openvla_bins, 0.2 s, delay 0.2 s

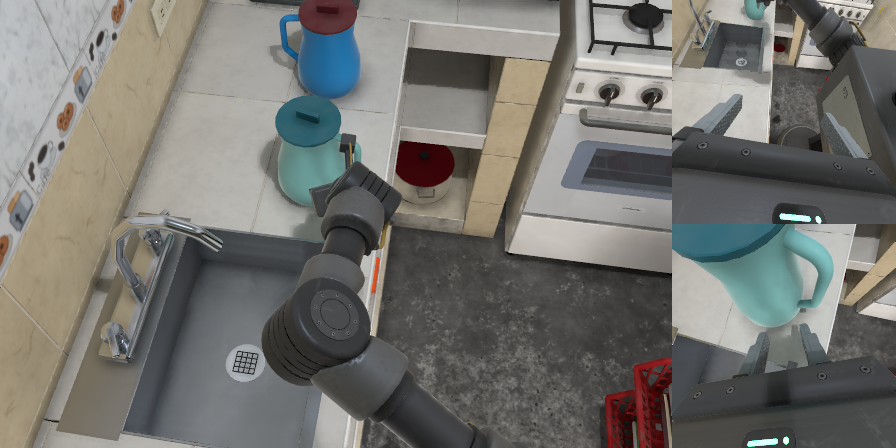R 2 -58 1225, -15 -9 98, 96 -27 12, 43. L -32 525 548, 21 -35 91, 96 27 -12, 110. Camera 1482, -2 -54 -84

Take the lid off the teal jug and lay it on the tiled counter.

126 109 104 140 141 150 177 128 128 128 128 128 128 255
